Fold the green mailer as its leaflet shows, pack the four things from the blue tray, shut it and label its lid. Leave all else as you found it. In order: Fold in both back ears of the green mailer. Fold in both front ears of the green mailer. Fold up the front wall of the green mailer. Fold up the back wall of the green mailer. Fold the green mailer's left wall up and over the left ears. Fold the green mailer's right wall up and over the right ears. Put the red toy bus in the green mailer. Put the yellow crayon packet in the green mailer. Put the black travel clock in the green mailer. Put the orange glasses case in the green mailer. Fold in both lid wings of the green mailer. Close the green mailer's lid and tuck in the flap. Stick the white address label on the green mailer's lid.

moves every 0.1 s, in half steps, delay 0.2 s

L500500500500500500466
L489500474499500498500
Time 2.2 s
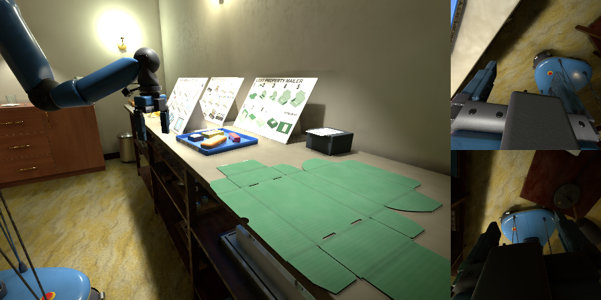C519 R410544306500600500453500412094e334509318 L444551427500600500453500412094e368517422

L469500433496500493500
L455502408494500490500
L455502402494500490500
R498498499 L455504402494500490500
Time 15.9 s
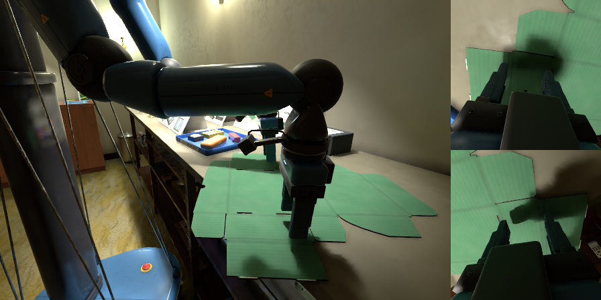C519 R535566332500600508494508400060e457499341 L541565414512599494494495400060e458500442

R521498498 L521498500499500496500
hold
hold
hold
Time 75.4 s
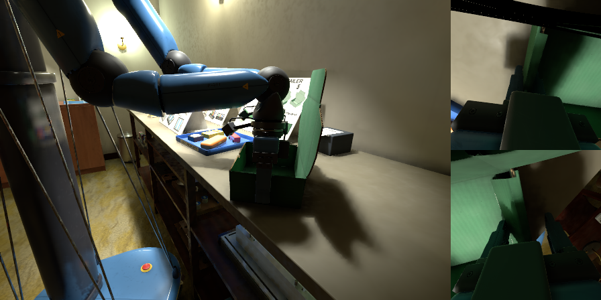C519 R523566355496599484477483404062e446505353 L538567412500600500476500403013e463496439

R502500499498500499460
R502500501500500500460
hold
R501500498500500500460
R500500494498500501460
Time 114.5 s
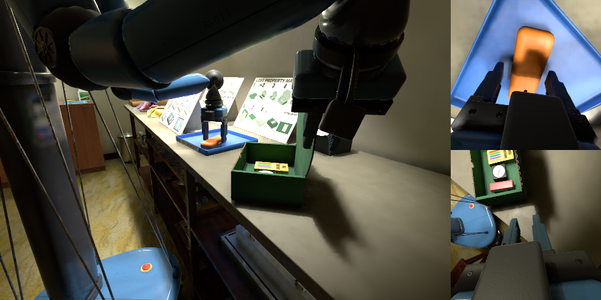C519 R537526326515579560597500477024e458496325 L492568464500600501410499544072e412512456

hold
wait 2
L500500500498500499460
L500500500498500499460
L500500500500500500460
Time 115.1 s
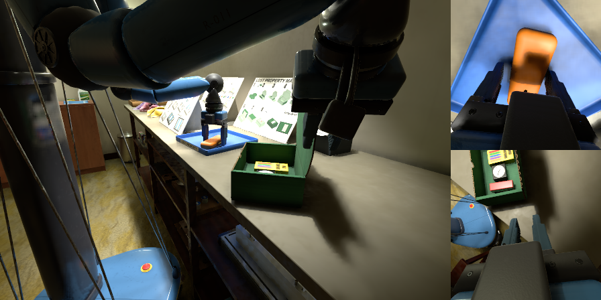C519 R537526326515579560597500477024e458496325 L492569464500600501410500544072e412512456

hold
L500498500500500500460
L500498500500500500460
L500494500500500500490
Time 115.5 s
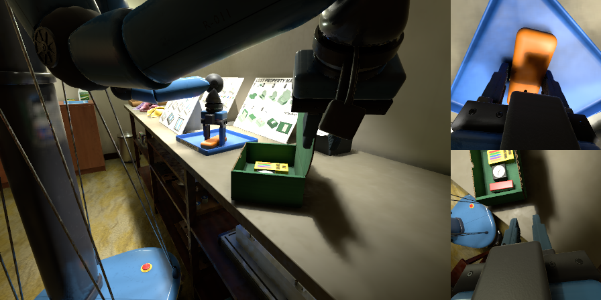C519 R537526326515579560597500477024e458496325 L492569464500600500410500544051e412512456

L500464500500500500490
L501432498500500500490
L504416493
L510418480502500499500
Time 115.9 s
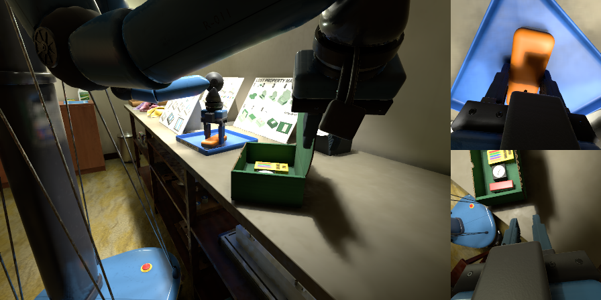C519 R537526326515579560597500477024e458496325 L492566464500600500410500544051e412512456

L525438447507496498500
L539462415512492495500
L545480400512492495500
L548490397508492494500
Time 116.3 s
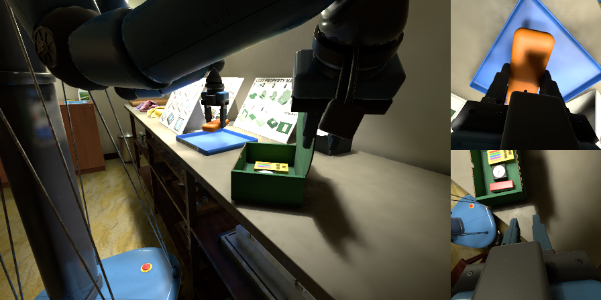C519 R537526326515579560597500477024e458496325 L495549458502600503410500543051e417512456

L548496397506492493500
L548498395504492495500
L548500395501492498500
L548502395498492499500
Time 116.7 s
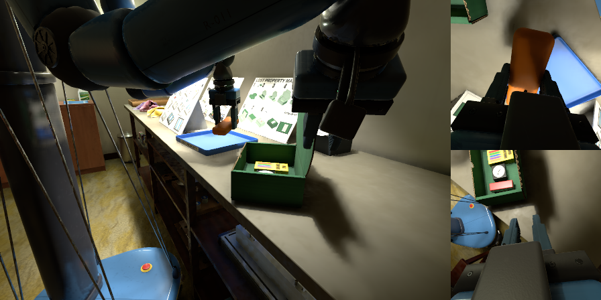C519 R537526326515579560597500477024e458496325 L505546436506599511407501537051e428511452

L548502395496492499500
L550502396494492500500
L550502396489492503500
L548502397486492504500
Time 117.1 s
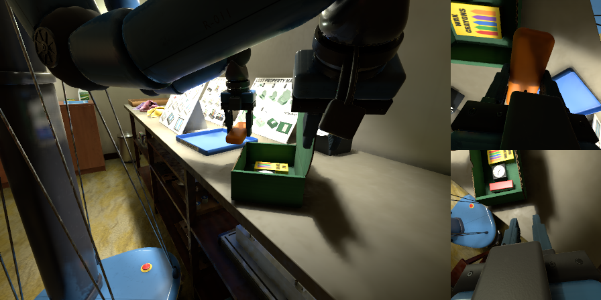C519 R537526326515579560597500477024e458496325 L515547413506599512405502531051e443507442

L548500397486492506500
L546500403486494506500
L530500440491496504500
hold
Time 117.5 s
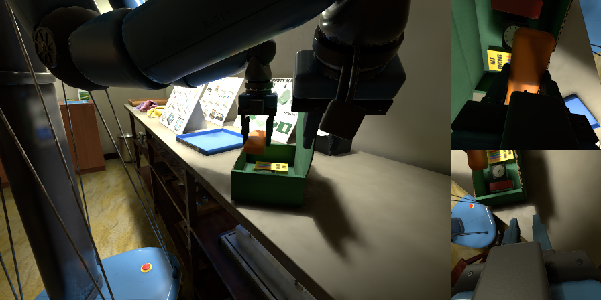C519 R537526326515579560597500477024e458496325 L525547390501600505403500525051e457497429

L502500501
L499498504
hold
hold
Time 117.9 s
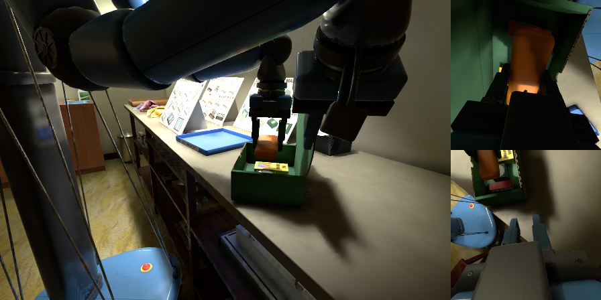C519 R537527326515579560597500477024e458496325 L529547382500600501403499523051e462492425

L502530499
L501558496500502500500
L501560498
L500550500
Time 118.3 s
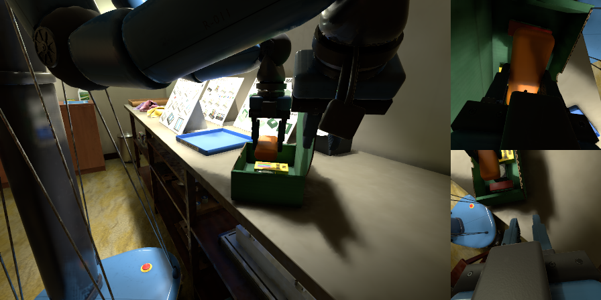C519 R537526326515579560597500477024e458496325 L529550382499600501403499523051e462492425

L499538502
L498524501
L500510500
hold
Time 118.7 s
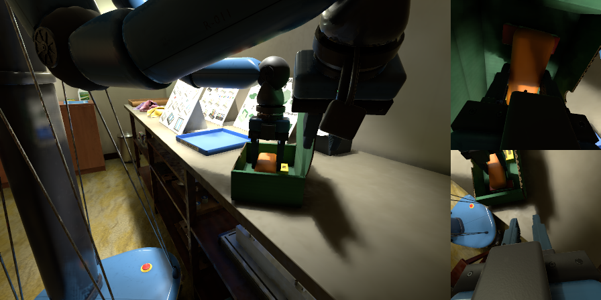C519 R537526326515579560597500477024e458496325 L529562382499600501403499524051e463492425

hold
hold
R500500500500500500506 L500504500500500500514
L498504501500500500508
L498502501
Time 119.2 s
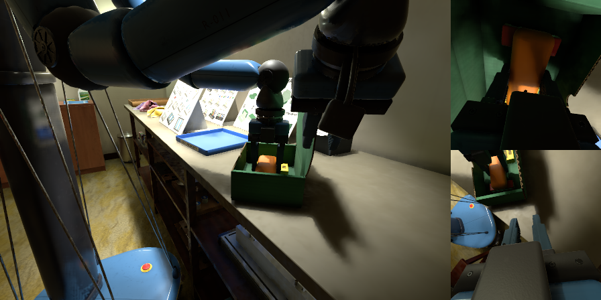C519 R537526326515579560597500477024e458496325 L529563382500600500403500524051e463492425

hold
hold
hold
R499498502 L500478500
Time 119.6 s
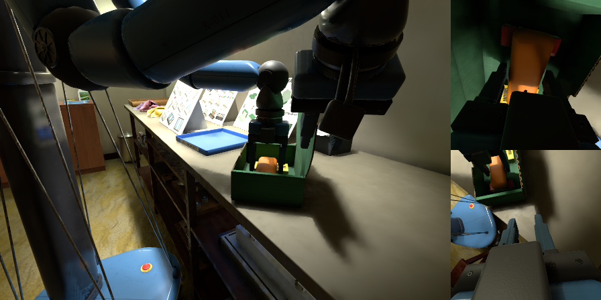C519 R537526326515579560597500477030e458496325 L529563382500600500403500524060e463492425

R500500506 L500438500
R502500509 L501418511498500499500
R502500509 L506420531493500502500
R502498509 L511438555488500505500
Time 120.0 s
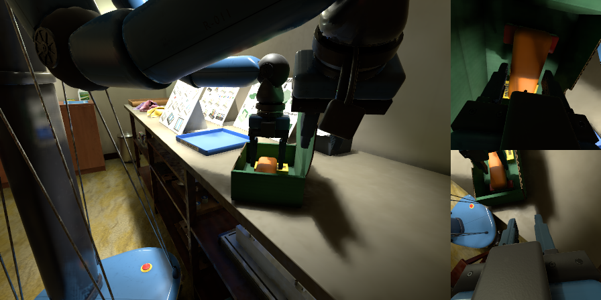C519 R537527326515579560597500477030e458496326 L529554382500600499403500524059e462493426

R501498511 L517464580484500506500
R501500511 L519482595479500507500
R502500509 L520484599477500506500
R502500509 L518484597477500506500
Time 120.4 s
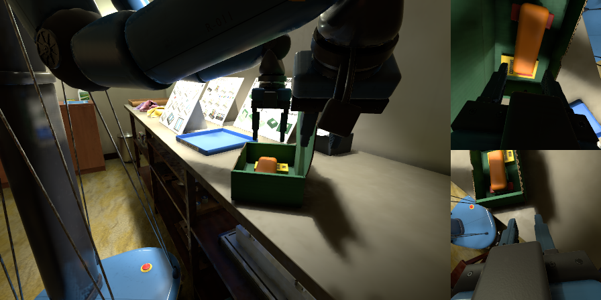C519 R537526328515579560597500477030e458496327 L532543395497599489403500524059e462497436

R502498509 L519484595477500506500
R500498508 L523482594476500506500
R502500509 L533478590476500506500
R502500509 L549470568473500507500
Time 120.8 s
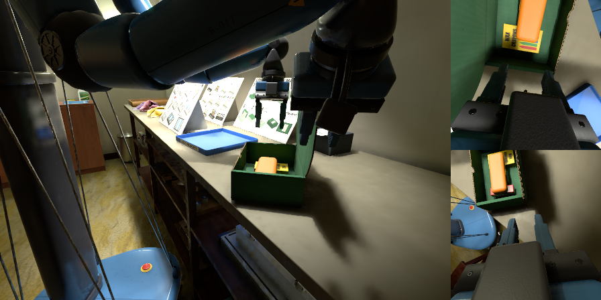C519 R538526330515579560597500477030e458496327 L536540414493596474403500524059e463498446

R502500509500502500500 L573460537469500508500
R502500507 L580460510471500506500
R503500505 L572464495477498506500
R501498504 L564468487480498505500
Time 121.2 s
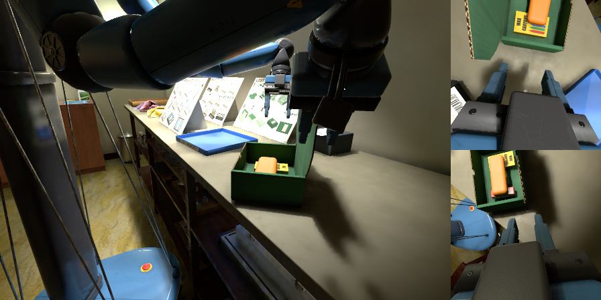C519 R538526332515579560597500476030e457497328 L547534428488588454403500525059e475490456

R499498504 L546474490487500503500
L520486495494500500500
hold
hold
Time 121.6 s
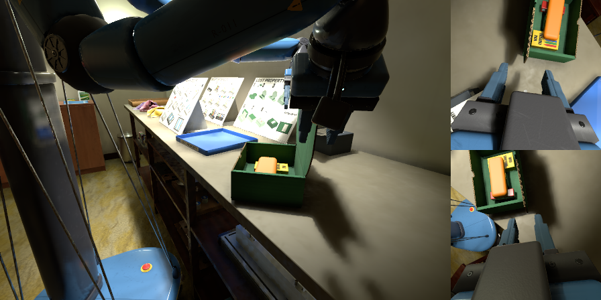C519 R538526333515579560597500476030e457497329 L561527427485579441403499524059e491472459

L500500500
hold
hold
R505500520 L493500479500498500471
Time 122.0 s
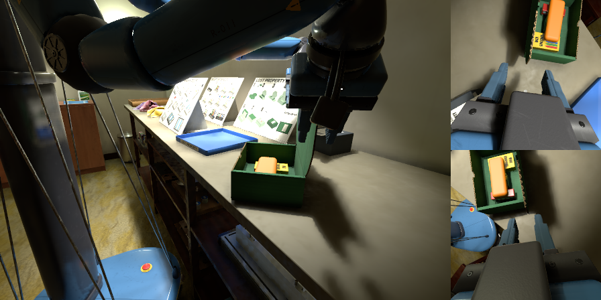C519 R538526333515579560597500476030e457497329 L562527427485579440403500524059e491471459

R509500540 L486500461500496500500
R510500546 L486500454
R508498544 L489498457
R505498526 L493498473
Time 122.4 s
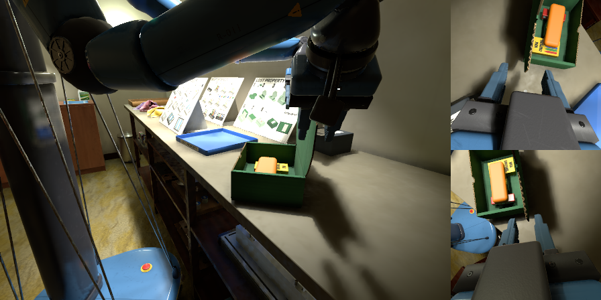C519 R540527340515579560597500476030e458498331 L560527420486579440403500522055e488475456

R502500509
L501500498500500500500
hold
hold
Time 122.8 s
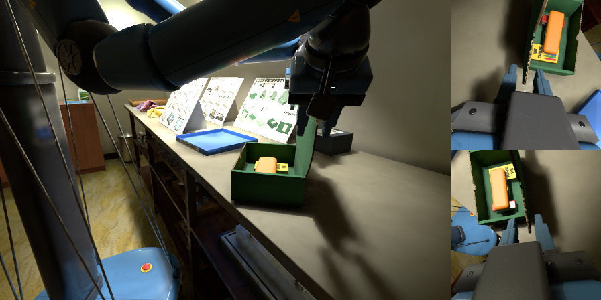C519 R541526343515579560597500476030e458498333 L559527417486579440403500522030e487477454

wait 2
R500500500500498500470 L499498502500500500470
hold
R500498500500500500500 L500500500
hold
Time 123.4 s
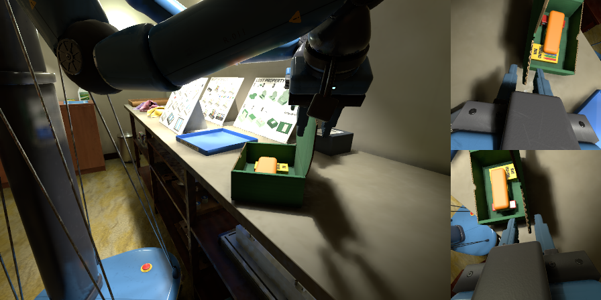C519 R541527343515579560597500477030e458498333 L559527417486579440403500522030e487476454

hold
hold
R498500501500504500500 L498500499500496500500
R491500504500520500500 L492500500500480500500
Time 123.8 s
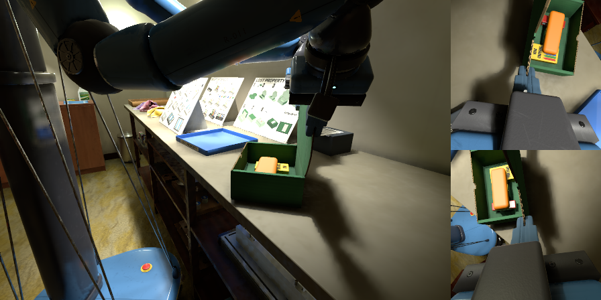C519 R541526343515579560597500476002e458498333 L559527417486579440403500522002e487476454

R486500506500538500500 L485500502500462500500
R481500509500546500500 L479500500500454500500
R481500509500548500500 L478498498500452500500
R485500510500548500500 L480498496499452502500
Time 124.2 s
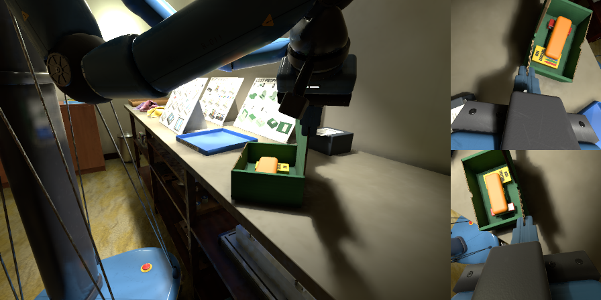C519 R539526344526579556591500458002e452501335 L557527417498579439400500503002e480484455

R487500511500548500500 L483500495499452502500
R488500513500548500500 L483500493500452500500
R487500515500548500500 L481500493500454500500
R489500516500546500500 L484500491499454502500
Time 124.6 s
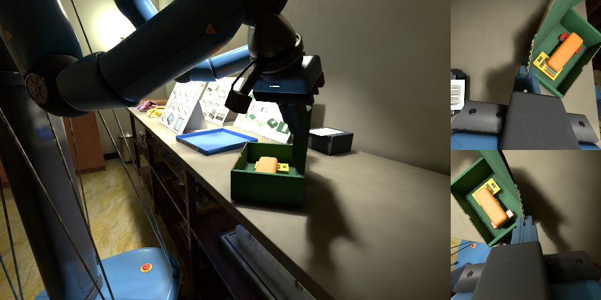C519 R535526347547579540566500425002e435509342 L553527416523579443407500463002e461499454

R491500516500546500500 L484498489499454502500
R493500517500546500500 L485498487500454500500
R493500517500546500500 L487500486500454500500
R495500517502546501500 L488500484499454502500
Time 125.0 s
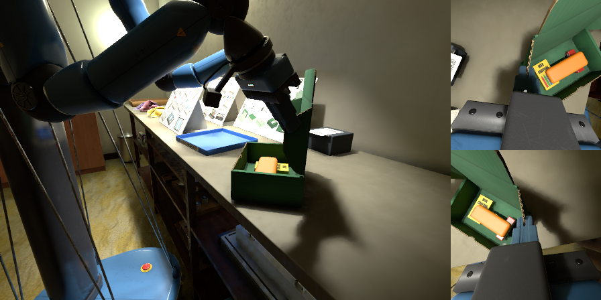C519 R533526350557579523538500408002e428511346 L550527414540579453423500436002e452504452

R497500518502546501500 L490500485499454502500
R499500518500546500500 L490500485499454502500
R499500518500546500500 L492500485500456500500
R501500519500546500500 L494500484500456500500
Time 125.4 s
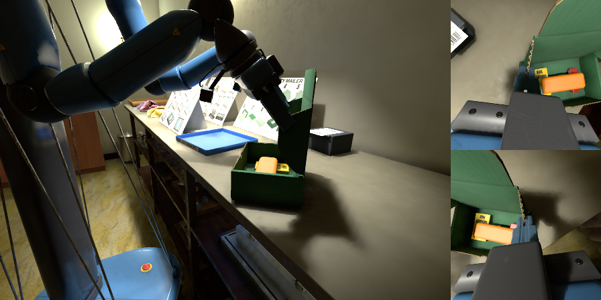C519 R533526354562579499498500400002e423511349 L547527411555579473455500411002e442508448

R499502518501542496500 L492502485499458498500
R485512515497526481500 L479510494493474481500
R468520512492508462500 L465520505489492464500
R456528508490498456500 L457526511490502456500
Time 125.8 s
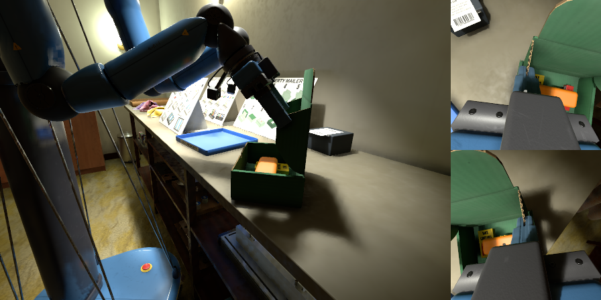C519 R532527358564574479469500405002e421511351 L545527408566574488483500402002e436509446

R457530506488496455500 L457530511490504456500
R463534504488496455500 L463534512490504454500
R472536504487496457500 L472534511492504456500
R482526503493498475500 L482524505495502474500
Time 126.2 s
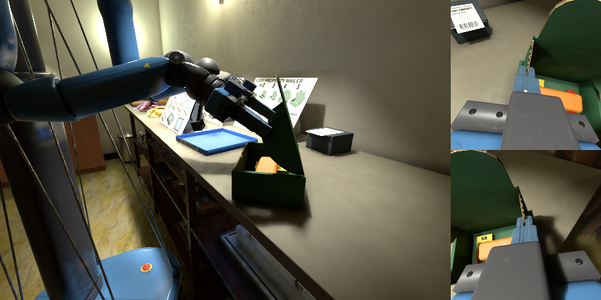C519 R524532359583549475471502404002e404512345 L537532410585550482481498402002e419512454

R493510502
R498502501500500500500 L498502499
hold
R500502500
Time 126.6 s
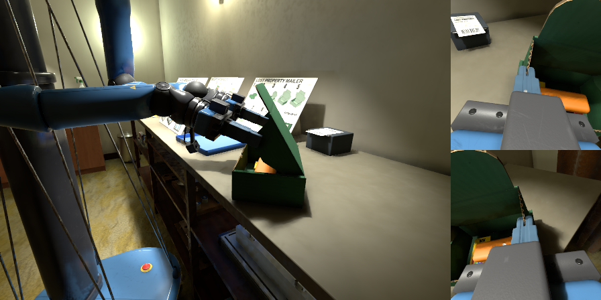C519 R521536360591534475472502404002e395510341 L534536411592535480479499402002e409512459

L500500500500500500540
L500500500500502500540
L500500500500502500540
L500500500500500500540
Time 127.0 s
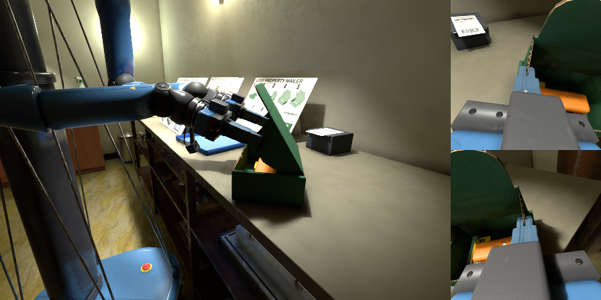C519 R521536360591534475473502404002e395510341 L534536411592534480479499402002e409512459

L500500500500500500540
L500500500500500500530
L500500500
hold
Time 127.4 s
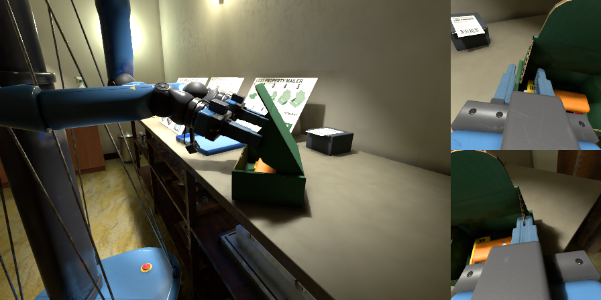C519 R521536360591534475473502404002e395510341 L534536411592534479479499402042e409512459

L494498500
L469488508
L444474513502502501500
L447456512517508499500
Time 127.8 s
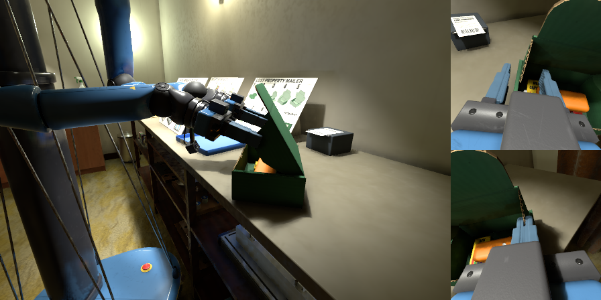C519 R521536360591534475473502404002e395510341 L532536411592534479479499402050e408512460

L465444507535516495500
L483440501545522494500
L496440501549526495500
L500440500551526496500
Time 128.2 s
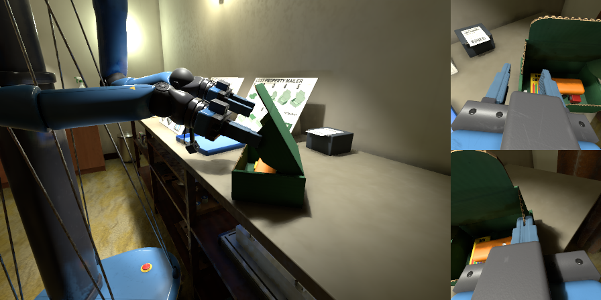C519 R521536360591534475473502404002e395510341 L522526414591536478471516406050e399510465

L502440499552526494500
L502440499552526494500
L501442496552526494500
L505448489550524493500
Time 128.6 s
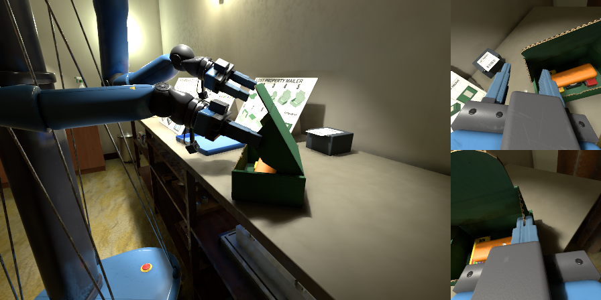C519 R521536360591534475473502404002e395510341 L522511413587542475454555430050e403511462

L510456478550524493500
L516466465551526496500
L521474456551526496500
L524476451552526494500
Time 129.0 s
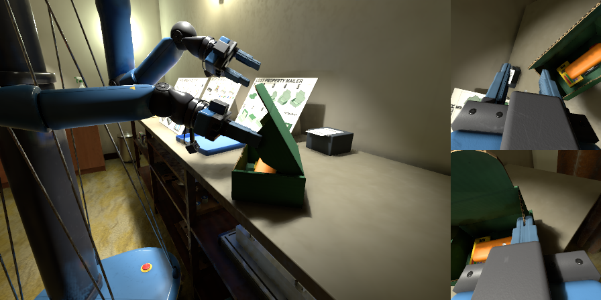C519 R521536360591534475473502404002e395510341 L523502410585547476447576461050e410512459

L524480451549524495500
L527494449541520501500
L530512452529516506500
L531528457518508511500
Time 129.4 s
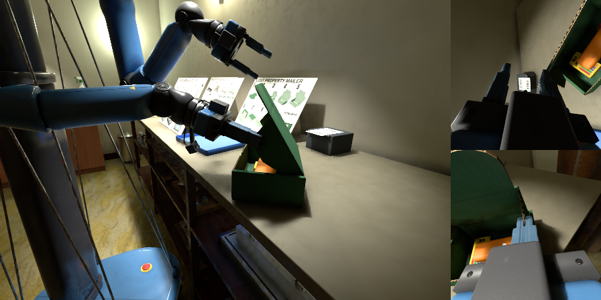C519 R521536360591534475473502404002e395510341 L528497399582553479447584502050e424511450

L527538464509502513500
L505532483503500513500
L481524501501500511500
L471524506502500509500
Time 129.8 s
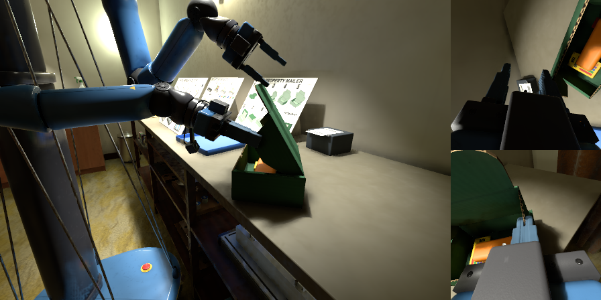C519 R521536360591534475473502404002e395510341 L534504390576563482439578515050e434509442

L473528507502500509500
L479530507
L482536505502500507500
L489540503502500507500
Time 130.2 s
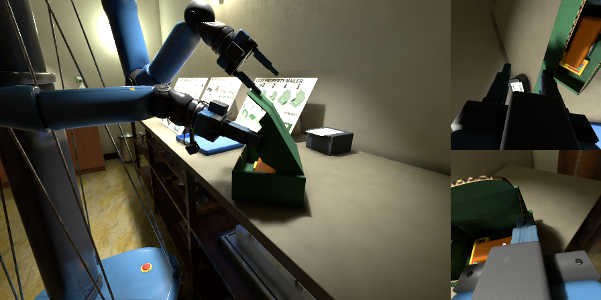C519 R521536360591533476473502404002e395510341 L529510392573566482436575516049e431510444

L493542502502500507500
L498544501502500507500
L502542501502502507500
L502528501
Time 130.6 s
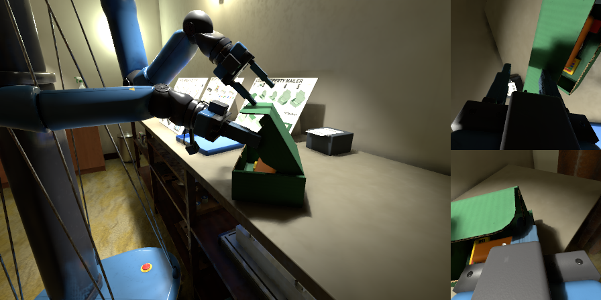C519 R521536360591533475473502404002e395510341 L527517392570569483433572517049e429510446

hold
hold
R501498498501500502515
R501498498501500502512
hold
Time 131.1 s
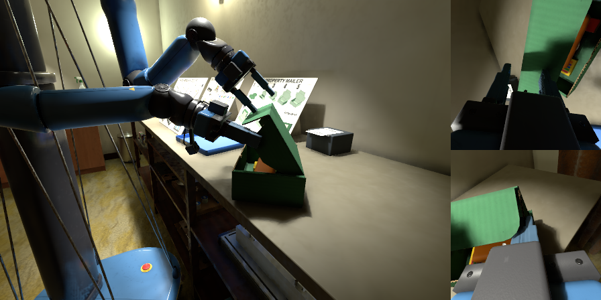C519 R521536360591533476473502404002e395510341 L528520392569570483432571518049e429511446

R500498500499502502500
R499496504
R478490510
R457482511501498502500
